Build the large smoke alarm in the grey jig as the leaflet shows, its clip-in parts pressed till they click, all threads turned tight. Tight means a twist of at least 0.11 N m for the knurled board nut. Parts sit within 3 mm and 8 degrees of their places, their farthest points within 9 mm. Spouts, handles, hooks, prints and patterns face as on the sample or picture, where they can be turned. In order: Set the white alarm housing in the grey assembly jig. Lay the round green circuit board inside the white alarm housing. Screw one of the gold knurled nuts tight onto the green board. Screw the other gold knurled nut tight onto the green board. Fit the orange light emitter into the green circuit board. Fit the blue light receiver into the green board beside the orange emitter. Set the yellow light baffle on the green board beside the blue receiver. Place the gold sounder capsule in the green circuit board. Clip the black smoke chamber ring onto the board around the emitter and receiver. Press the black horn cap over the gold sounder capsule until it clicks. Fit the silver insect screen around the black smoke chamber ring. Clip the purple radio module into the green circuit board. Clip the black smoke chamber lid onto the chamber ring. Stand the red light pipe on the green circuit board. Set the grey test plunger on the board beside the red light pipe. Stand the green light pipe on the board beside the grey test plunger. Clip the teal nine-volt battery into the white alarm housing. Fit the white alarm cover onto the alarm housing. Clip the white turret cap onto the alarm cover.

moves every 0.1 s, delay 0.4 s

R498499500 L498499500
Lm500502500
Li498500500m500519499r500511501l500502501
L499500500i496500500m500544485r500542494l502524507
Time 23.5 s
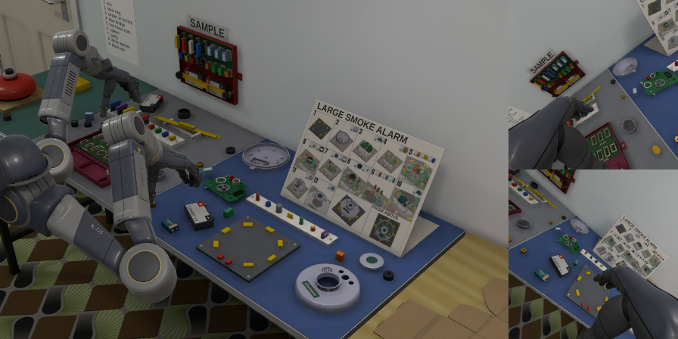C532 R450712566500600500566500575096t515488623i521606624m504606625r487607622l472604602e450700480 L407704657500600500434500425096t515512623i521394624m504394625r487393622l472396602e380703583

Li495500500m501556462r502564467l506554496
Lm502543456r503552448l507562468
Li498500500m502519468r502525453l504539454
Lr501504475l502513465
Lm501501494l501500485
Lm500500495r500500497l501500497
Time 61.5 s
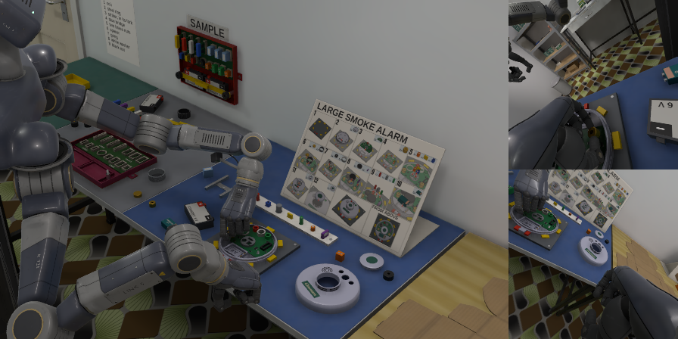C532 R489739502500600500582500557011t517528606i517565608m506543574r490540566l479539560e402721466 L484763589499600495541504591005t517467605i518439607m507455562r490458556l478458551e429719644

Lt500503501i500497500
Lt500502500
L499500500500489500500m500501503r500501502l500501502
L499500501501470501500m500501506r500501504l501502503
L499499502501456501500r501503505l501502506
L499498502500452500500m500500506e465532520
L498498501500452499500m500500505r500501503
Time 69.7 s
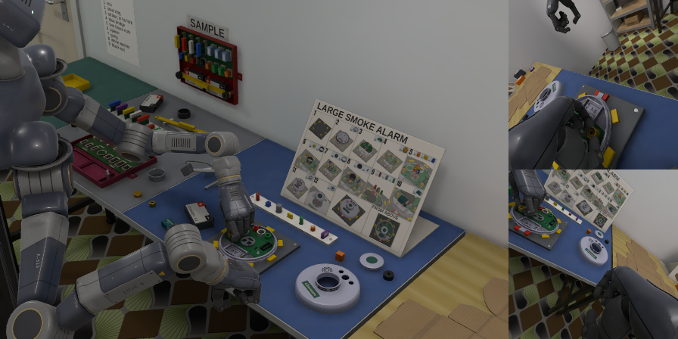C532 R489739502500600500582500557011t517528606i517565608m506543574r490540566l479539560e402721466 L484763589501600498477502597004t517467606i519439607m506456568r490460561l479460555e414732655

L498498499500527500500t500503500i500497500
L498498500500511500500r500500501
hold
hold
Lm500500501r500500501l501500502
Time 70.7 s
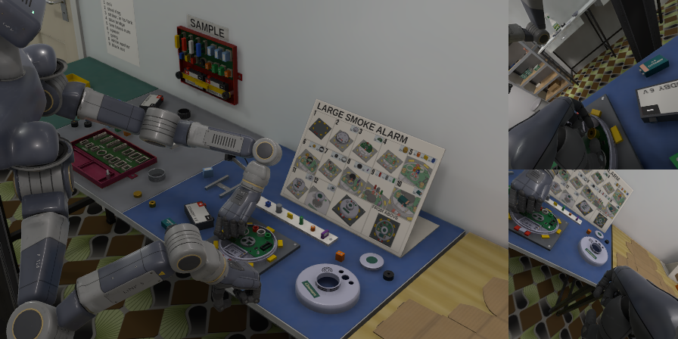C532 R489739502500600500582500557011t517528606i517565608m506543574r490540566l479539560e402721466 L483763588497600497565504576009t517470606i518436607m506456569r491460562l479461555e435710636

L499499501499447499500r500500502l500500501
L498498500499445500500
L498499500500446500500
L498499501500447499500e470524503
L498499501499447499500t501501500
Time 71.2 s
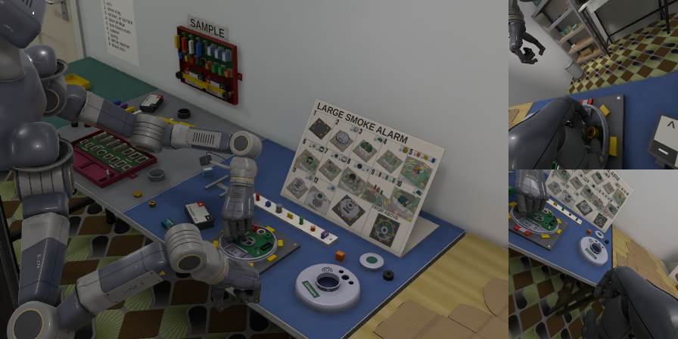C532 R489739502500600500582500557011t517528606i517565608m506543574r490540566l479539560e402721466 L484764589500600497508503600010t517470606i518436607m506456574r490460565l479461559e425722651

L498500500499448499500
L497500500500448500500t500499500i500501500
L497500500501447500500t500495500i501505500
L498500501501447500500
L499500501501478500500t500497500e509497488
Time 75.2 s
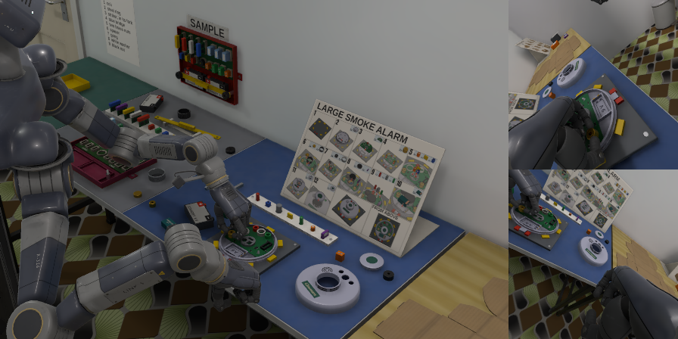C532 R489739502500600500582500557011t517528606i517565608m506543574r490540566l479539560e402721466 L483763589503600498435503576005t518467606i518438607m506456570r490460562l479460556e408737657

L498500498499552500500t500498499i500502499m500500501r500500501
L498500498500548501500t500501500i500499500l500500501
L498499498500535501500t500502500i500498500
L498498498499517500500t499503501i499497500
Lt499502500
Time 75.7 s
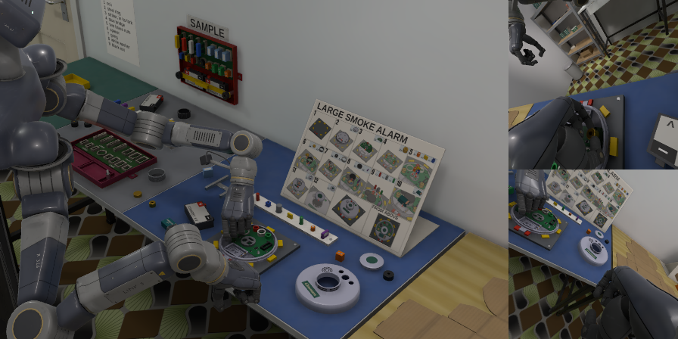C532 R489739502500600500582500557011t517528606i517565608m506543574r490540566l479539560e402721466 L484763589499600497528503596005t519467606i518439607m506456566r491460559l479460553e426720652

L497498501500501500500i500499500
Lm500500502r500500502l500500502
L499499500500490500500m500500504r500499504l500500503
L500500500500473500500m500500505e485520531
L499500502500460500500r499500503
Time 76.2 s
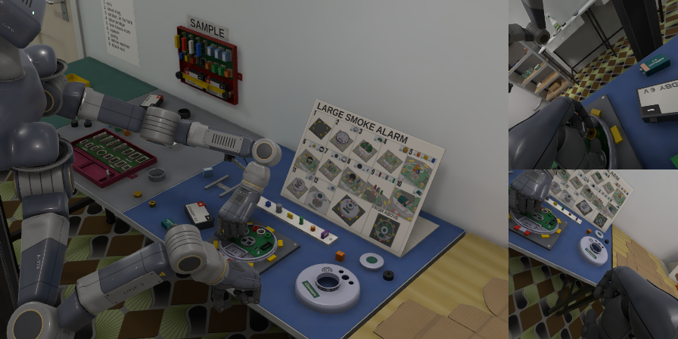C532 R489739502500600500582500557011t517528606i517565608m506543574r490540566l479539560e402721466 L483763588497600497564504577009t518470606i518436607m506456568r491460560l479460554e435709637

L498499503500452500500l500500502
L498499502500447499500
L498498501500446499500m500500501r500500501e463530525
L498498500499448500500t500501501
L498499500499449500500l501501501
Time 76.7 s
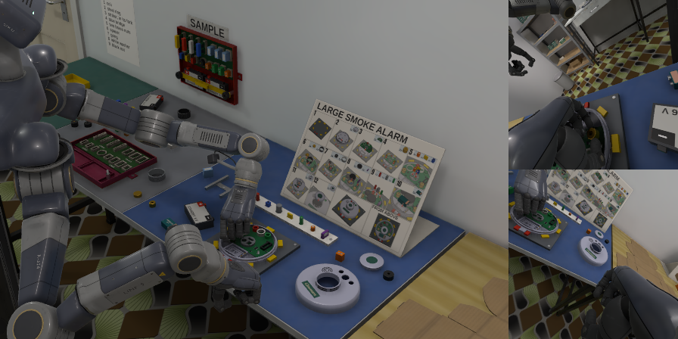C532 R489740502500600500582500557011t517528606i517565608m506543574r490540566l479539560e402721466 L484764589499600497525503597009t518470606i518436607m506456573r490460564l478460557e429717648

L498499500500450499500
L498499500500449499500
L498500501500448500500t500499500m500500501r500500501
L498500501500447500500t500495500i500504501
L498501501501446500500e514501469
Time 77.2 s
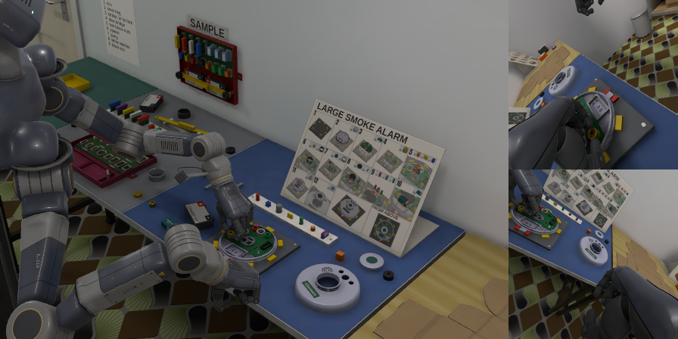C532 R489739502500600500582500557011t517528606i517565608m506543574r490540566l479539560e402721466 L483763589502600498433503575010t518471606i518436607m506456574r490460565l479461559e411733659

L498500501501474500500t500496500i500505500
L500499501501518500500t500502499i500501499
L500501501501545501500t501498498i501504497m500500499r500500499l500500499
L499500501500552500500t501494496i502507496m500500497r500500497l500500497
L499500500500553500500t501491496i502508496l501500497e507484527
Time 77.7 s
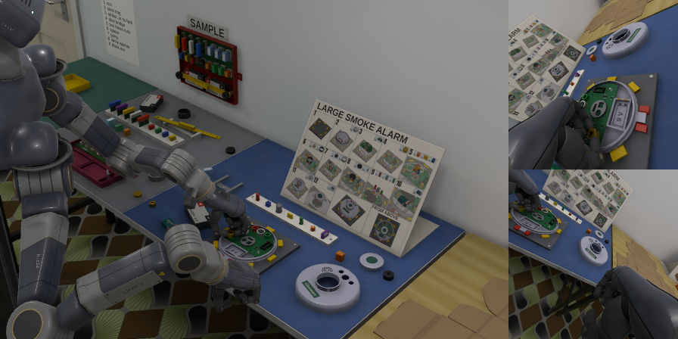C532 R489740502500600500582500557011t517528606i517565608m506543574r490540566l479539560e402721466 L483763589504600500400504491005t517467607i518438609m506457574r490460566l479461560e409740647

L499500499500552500500t500492497m500500497r500500497
L500500499500551501500t500491497i501509496m500500497r500500497l501499497
L499500500500551501500m500500497
L499500500499552500500m500500497r500500497
L499500499499554501500m500500497r500500497l500500498
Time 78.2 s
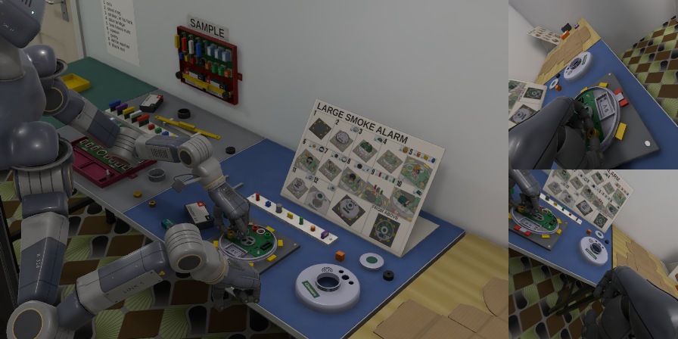C532 R489739502500600500582500557011t517528606i517565608m506543574r490540566l479539560e402721466 L483763589503600498425503567004t518467606i519439607m506457572r490460564l479461557e408737658

L499500499500554501500t501494498i501506498m500500499r500500499
L498500499500550501500t500499499i500502499m500500501r500500501l500500501
L498500499499545501500t500501500i500499500m500500502
L498499499499519500500t500503500i500497500
L498499500500483500500i500497500e490511519
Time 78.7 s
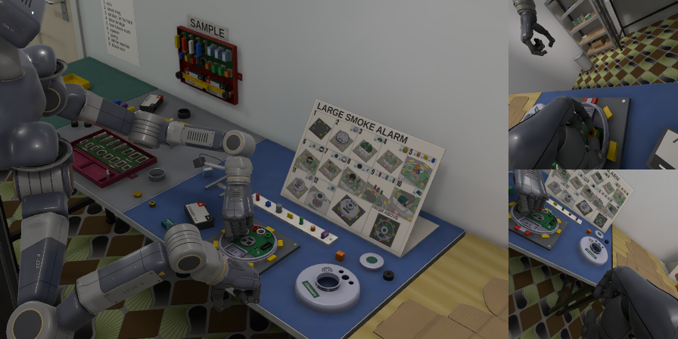C532 R489739502500600500582500557011t517528606i517565608m506543574r490540566l479539560e402721466 L484763589499600497514503599004t517467606i518439608m506456567r490460559l479460554e423722656

L498500503501460500500t499502500
L498499503500451500500
L498499501500448499500m500500503r500500502l500500502
L498499500500448499500e466527524
L498499500500449500500t501500500m500500503r500500502
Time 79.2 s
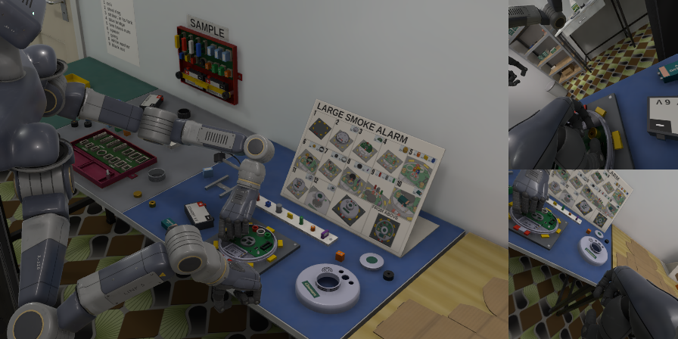C532 R490740501500600500582500557011t517528606i517565608m506543574r490540566l479539560e402721466 L484763588498600497539503592008t517470606i518437608m506456569r490460561l479460555e432713646

L498499500499450500500r500500502l500500501
L498499500499451499500
L498499501500450499500t501501501
L498499501500448500500t501499501i500502500m500500502r500499502l501501502
L498500501500447500500t500495500i500505500
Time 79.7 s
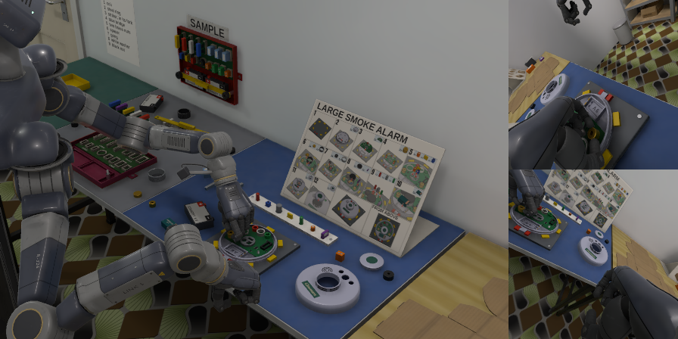C532 R489739502500600500582500557011t517528606i517565608m506543574r490540566l479539560e402721466 L484763589502600498446503584009t517470606i518436608m506457572r490460563l479460557e414729661

L498501501501447500500t500495500e514502466
L499500501501477500500t500497500l500500501
L500500501501521500500t500499498i500502498
L499500502501546501500t501495496i501506496m500500497r500500497l500499498
L499500501501553500500t501492495i502508495e498489531
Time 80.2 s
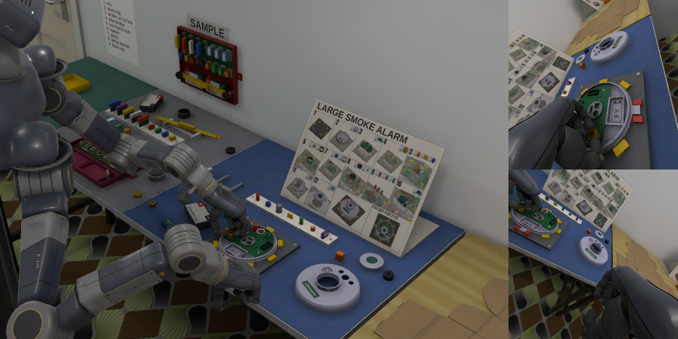C532 R489739502500600500582500557011t517528606i517565608m506543574r490540566l479539560e402721466 L483763589504600499400504505006t518468607i518438608m506457574r490460566l479461559e408739652

L500500500500553500500m500500497l501500497
L500500500500551501500t500491497i502509496m500500497r500500497l501500498
L499500499500551501500m500500497l501500498
L499500499499551501500m500500497r499500497l500500498
L499500499499551501500m500500497r499500497l500500498
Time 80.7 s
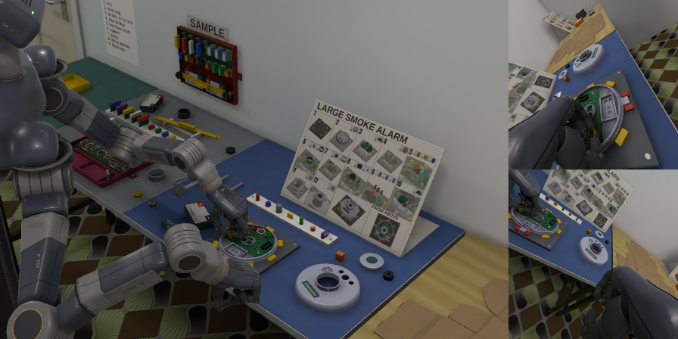C532 R489739502500600500582500557011t517528606i517565608m506543574r490540566l479539560e402721466 L483763589504600499415504553005t519467606i518439607m506457571r490459564l479460557e408737657

L499500499499553500500
L499500499499554500500t500494497i500506497r500500499
L498500498500551501500t500499499i500502499m500500501r500500501l500500501
L498500498500546501500t500501500i500499500
L498499498499532501500t500503500i501497500
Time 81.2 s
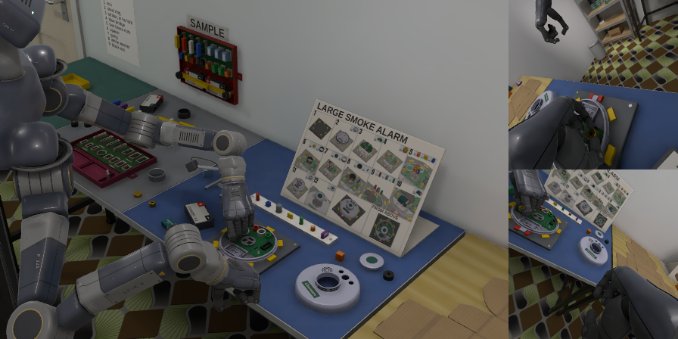C532 R489739502500600500582500557011t517528606i517565608m506543574r490540566l479539560e402721466 L484763589500600497493503600005t518467606i519439608m506457567r490460560l479460554e420724660

Lt499503500i500497500m500500501
L497498499500503500500
hold
hold
L499500501500487500500e495506516
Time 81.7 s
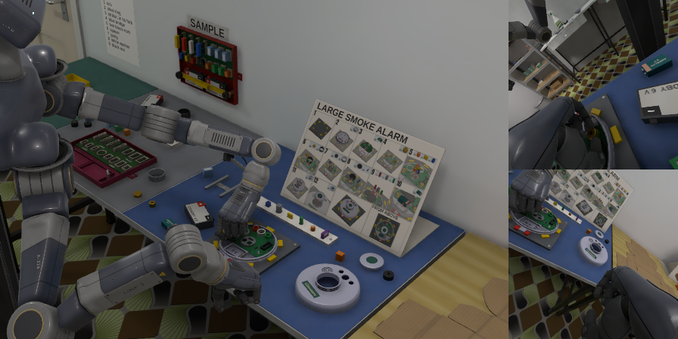C532 R490740502500600500582500557011t517528606i517565608m506543574r490540566l479539560e402721466 L484763588497600497564504577008t519469606i519437607m506457568r490460560l478460555e435709639

L499500501500469500500
L499499502500458500500
L499499503500451499500
L499498502500447499500m500500502r500500502l501500502e464531536
L498498500499448500500m500500504r500500503l501501502
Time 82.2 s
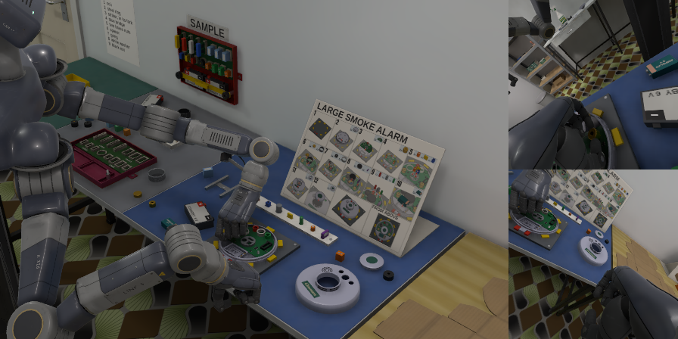C532 R489740501500600500582500557011t517528606i517565608m506543574r490540566l479539560e402721466 L484763588498600497553503585010t518471606i518436607m506457568r490460560l478460555e435709641

L498499500499450500500r500500502l500500502
L498499500500451499500t500500501r500500502l500500502
L497499500500452499500
L498499501499452500500t500501501
L498500501500451500500
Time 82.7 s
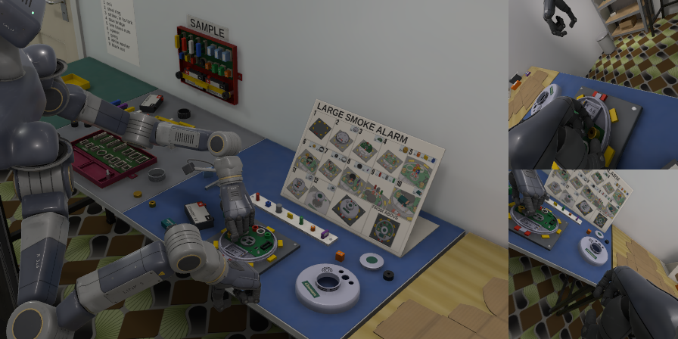C532 R489739502500600500582500557011t517528606i517565608m506543574r490540566l479539560e402721466 L484763589501600497463503593009t518470606i518436607m506457571r490460563l479461557e418726661

L498500501501449500500t500495500i500505500m500500502r500500502l500500502e505510472
L498500501501446500500
L498500501501469499500
L499500500501513500500t500500499i500501499e498498509
L500501501501544501500t501497497i500504497m500500498r500500498l501500498
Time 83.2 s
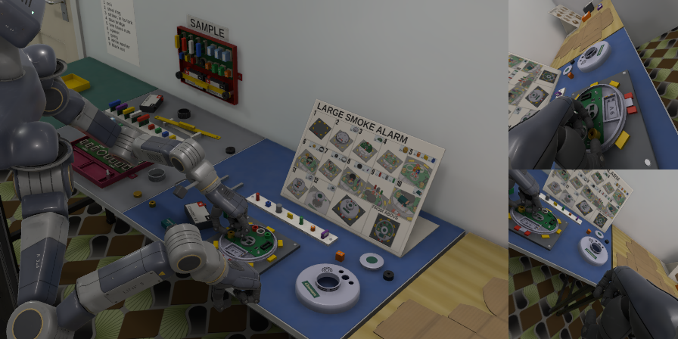C532 R489739502500600500582500557011t517528606i517565608m506543574r490540566l479539560e402721466 L483763589504600499404504528009t518471606i518436607m506457572r490460564l479461558e409736657

L500500501500552500500t501493496i501507496m500500497r500500497
L499500500500552500500t501492496i502508496m500500497l501500497
L499500500500550501500t501491497i502509497m500500497r500500497l501500497
L500500499500549501500m500500497r500500497
L499500499500550500500i501509496m500500497l501500498
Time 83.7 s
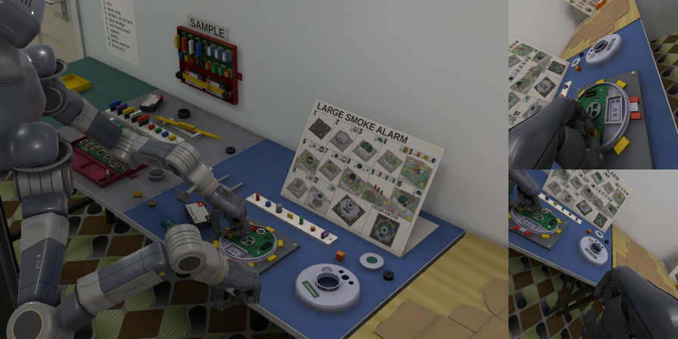C532 R489739502500600500582500557011t517528606i517565608m506543574r490540566l479539560e402721466 L483763589504600499405504532005t518468606i518439607m506457573r490460565l479461559e409737655

L499501499500551500500m500500497r500500497l500500498
L499501499500552501500
L498501499500554501500t500493497i501507497m500500498l500500498
L498501499499552501500t500497499i501503499m500500501r500500501l501500500
L498501499499547501500t500501500i500499500l501500501
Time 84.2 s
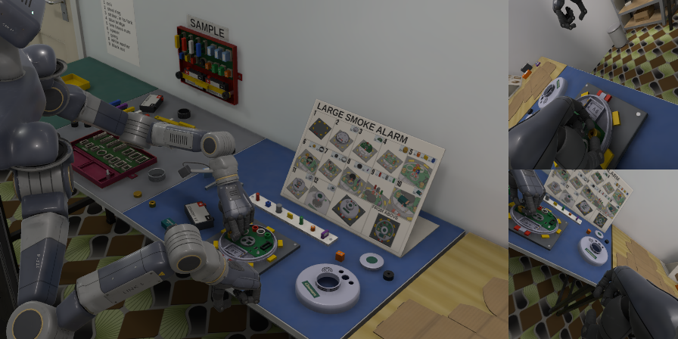C532 R489739502500600500582500557011t517528606i517565608m506543574r490540566l479539560e402721466 L484763589502600497469503595004t518467606i519440608m507457568r490460561l479461555e416727663

L498500499500528501500t500502500i500498500
L497499500500494501500t500504501i500497500l500500501e498500507
L497500501500467500500
L498499503500453500500t500502500
L499498502500448500500t499500500i499499500m500500503r500500502l500500502
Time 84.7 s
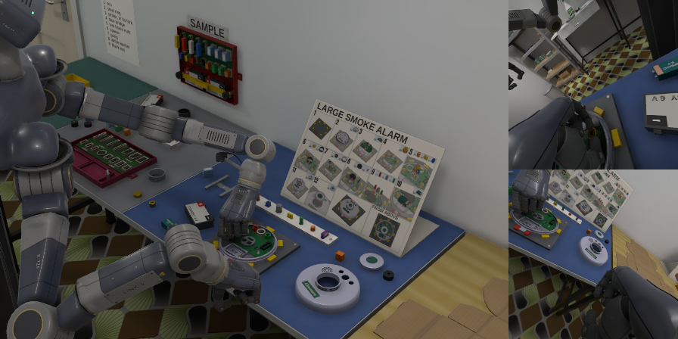C532 R489740502500600500582500557011t517528606i517565608m506543574r490540566l479539560e402721466 L484763588498600497555503584005t519468606i518439607m507457567r490460560l479461554e433711645

L498498500500449499500e467525530
L498499499499451499500
L498499500499453500500
L498499501499454500500
L498499501500454499500t501501500
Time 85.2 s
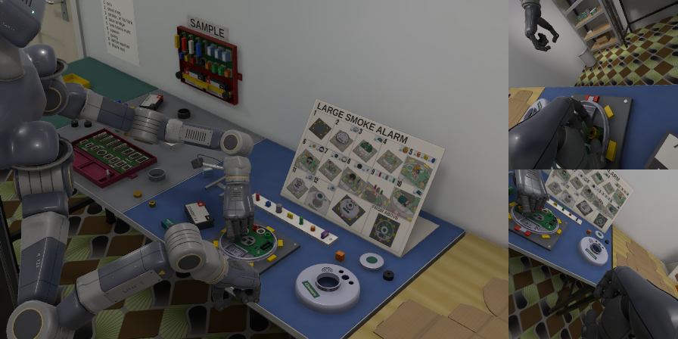C532 R489739502500600500582500557011t517528606i517565608m506543574r490540566l479539560e402721466 L484763589500600497487503599009t518471606i518436608m507457569r490460562l479461556e423721659

L498500500500452499500
L498500500500450500500t500496500i500504500m500500504r500500503l500500503e501513475
L498500501501448500500i501505500
L498500501501453500500t500496500
L499500501501490500500t500500499i500501499e504500493
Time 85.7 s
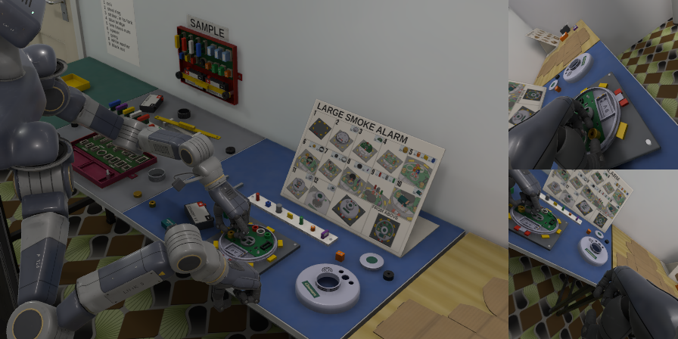C532 R489739502500600500582500557011t517528606i517565608m506543574r490540566l479539560e402721466 L483763589504600498416504553009t518470606i518436608m507457571r490460563l479461557e411731663

L499501501501531500500t501496497i501504497m500500498r500499499l500500498
L500500502501549500500t501493496i501507496m500500497r500500497l501500497
L499500501500551501500t500492496m500500497e500485530
L500500500500549501500t500491496i501509496m500500497r500500497l501499497
L500500500500548500500m500500497r500500497
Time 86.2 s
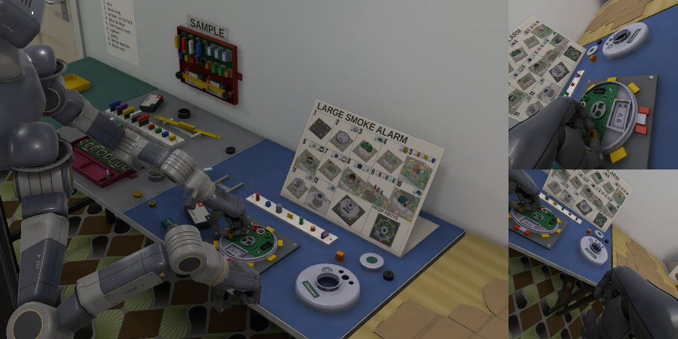C532 R489740501500600500582500557011t517528606i517565608m506543574r490540566l479539560e402721466 L483763589504600500400504503006t518468606i518439608m507457574r490460566l479461560e412736651

L500500500500547500500m500500497l500500498
L500500500499547501500m500500497r499500497l500500498
L499500500499549501500
L499501499499552500500t500491496m500500497r500499497l500499498
L499500499499554500500t500494497i501507497m500500498r500500499l500500499
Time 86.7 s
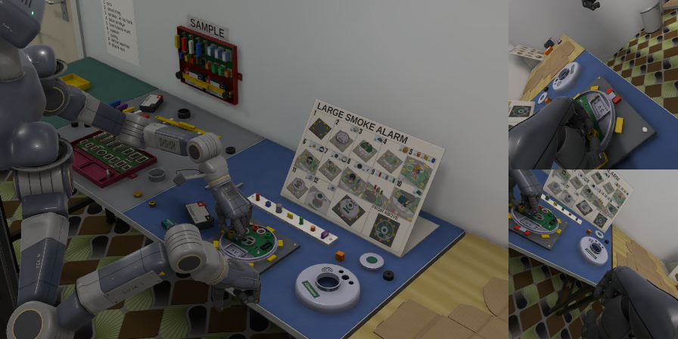C532 R489739502500600500582500557011t517528606i517565608m506543574r490540566l479539560e402721466 L483763589503600498441503581005t518467606i518439607m507457569r491460561l479460555e413728665

L499500498499551501500t500498499i500502499m500500501r500500501l501500500
L498500498500547501500t500501500i500499500l500501501
L498499498499534500500t500503500i500497500
L498498498499516500500t499503501
Lt499502500
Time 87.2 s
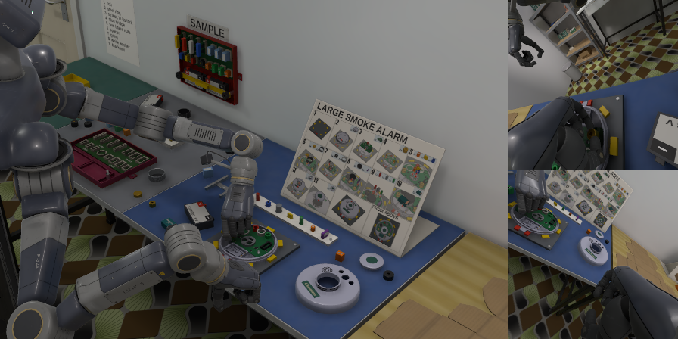C532 R489739502500600500582500557011t517528606i517565608m506543574r490540566l479539560e402721466 L484763589499600497530503595005t519467606i518439607m507457566r490460558l479460553e428716655

hold
Lm500500501r500500501l501500501
Lm500500504r500500503l501500502
Lm500500505r500500504
L498499500t499500501m500500505l500500502
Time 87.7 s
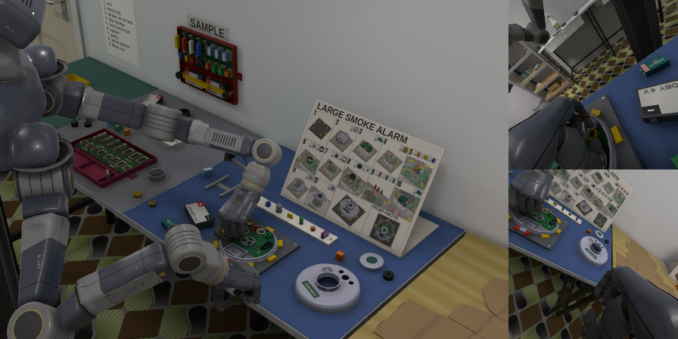C532 R489739502500600500582500557011t517528606i517565608m506543574r490540566l479539560e402721466 L483763588497600497564504577009t518470606i518436607m507457568r490460560l478460554e436707639

Lr500499503l500500502
L498499500r500500502
Lr500500502l500500502
hold
hold
